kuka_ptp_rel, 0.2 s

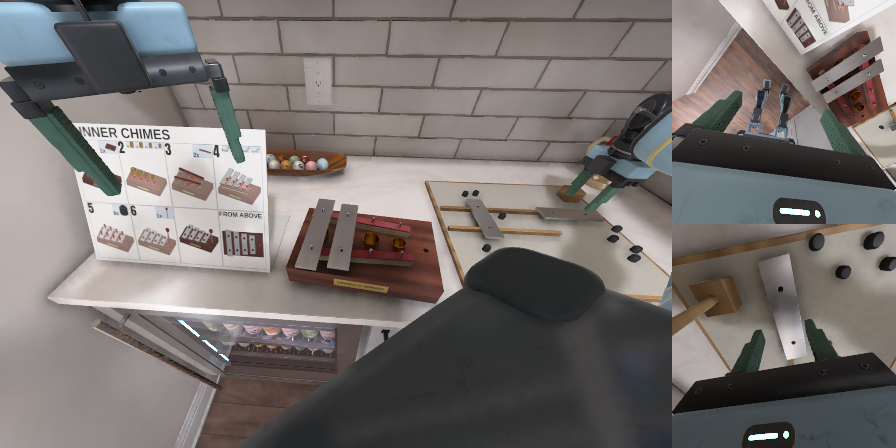R joints 106 91 -78 37 -92 96 -113, 237 -836 71, 0 7 -100, -86 51 3, 56. L joints 147 9 -88 80 122 -102 75, 433 -5 318, 0 0 -100, 0 -100 0, 110. Torso joints 440. Base. Camera 165 -41 440, 61 -36 -71, -51 -86 0

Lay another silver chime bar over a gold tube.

R: PTP_REL {A1 -3.07, A2 2.91, A3 -3.43, A4 4.57, A5 6.61, A6 -4.65, A7 1.01}
